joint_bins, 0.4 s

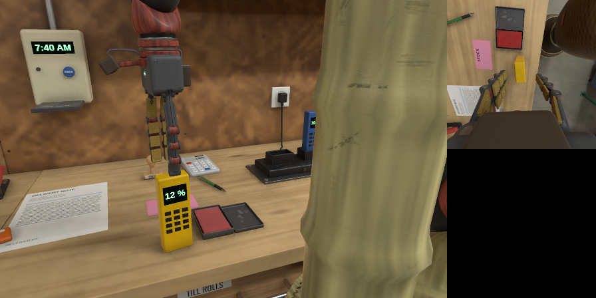R joints -31 -12 31 108 0 52 115, 393 221 195, 0 0 -100, -99 -12 0, 70. Torso joints 245. Camera -106 278 373, 90 -30 -31, -32 -95 -1

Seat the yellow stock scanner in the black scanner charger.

129 136 140 132 126 105 125 59 128
